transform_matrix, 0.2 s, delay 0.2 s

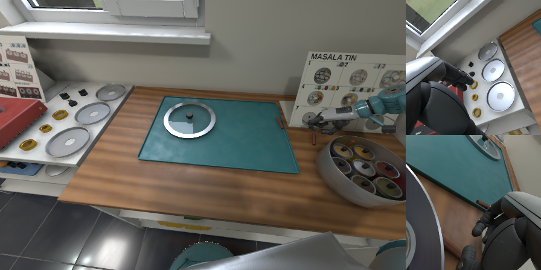R 463 -556 35, 3 4 -100, 59 81 5, 8, tips 18 31 107, 18 64 108, 7 43 74. L 387 415 398, 0 0 -100, -100 0 0, 96, tips 15 12 123, 21 -106 124, 4 -106 125. Base. Head -11 50. Camera 169 -15 493, 62 -13 -77, -20 -98 0
right matrix: -0.808 0.589 0.028 0.463 0.589 0.807 0.040 -0.556 0.001 0.049 -0.999 0.035; gripper: 0.008; thumb: 0.018 0.031 0.107; index: 0.018 0.064 0.108; middle: 0.007 0.043 0.074
left matrix: -0.001 -1.000 0.001 0.387 -1.000 0.001 0.000 0.415 0.000 -0.001 -1.000 0.398; gripper: 0.096; thumb: 0.015 0.012 0.123; index: 0.021 -0.106 0.124; middle: 0.004 -0.106 0.125
base: 0.000 0.000 0.000
head: -0.199 0.881

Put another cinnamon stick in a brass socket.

right matrix: -0.811 0.584 0.028 0.463 0.585 0.810 0.042 -0.556 0.002 0.050 -0.999 0.033; thumb: 0.018 0.030 0.107; middle: 0.007 0.044 0.073
left matrix: -0.001 -1.000 0.002 0.387 -1.000 0.001 0.000 0.416 0.000 -0.002 -1.000 0.398
